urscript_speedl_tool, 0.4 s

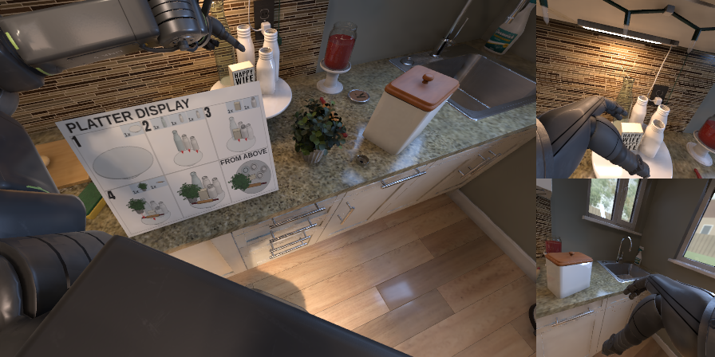R 601 269 125, -29 85 45, 55 -23 80, 74, tips 12 -4 105, 20 82 105, 5 83 105, -8 34 55, -18 32 50. L -90 213 545, 61 63 48, 60 3 -80, 76, tips 12 5 105, 20 -83 106, 5 -84 105, -9 -34 55, -18 -33 49. Base. Head 20 55. Camera 530, 0 82 57, 100 0 0

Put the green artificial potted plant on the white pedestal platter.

speedl(in_tool([0.005, -0.001, 0.000, 0.00, 0.00, 0.00]), a=5) # right
rq_move(21) # right
set_thumb([0.000, 0.000, 0.000]) # right
set_index([0.000, 0.000, 0.000]) # right
set_middle([0.000, 0.000, 0.000]) # right
set_ring([0.000, 0.000, 0.000]) # right
set_little([0.000, 0.000, 0.000]) # right
speedl(in_tool([-0.003, -0.004, -0.002, 0.00, 0.00, 0.00]), a=5) # left
rq_move(15) # left
set_thumb([0.000, 0.000, 0.000]) # left
set_index([0.000, 0.000, 0.000]) # left
set_middle([0.000, 0.000, 0.000]) # left
set_ring([0.000, 0.000, 0.000]) # left
set_little([0.000, 0.000, 0.000]) # left
set_base([-0.040, 0.051, 0.502])
set_head([0.00, 0.00])
